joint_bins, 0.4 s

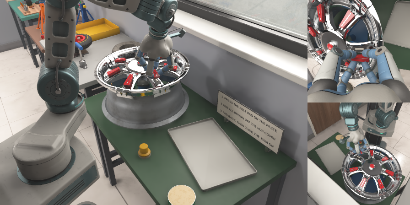R joints -27 66 8 111 -39 61 154, 524 -18 250, 13 29 -95, -91 -34 -23, 28, tips 0 -22 155, 26 0 157, 0 25 156, -21 0 155. Torso joints 445. Base. Camera -168 -602 747, 62 53 -58, 61 -79 -7

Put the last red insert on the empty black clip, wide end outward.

128 125 134 126 132 124 130 22 128 128 128 128 128 128 128 128 128 128 128 128 128 128 128 128
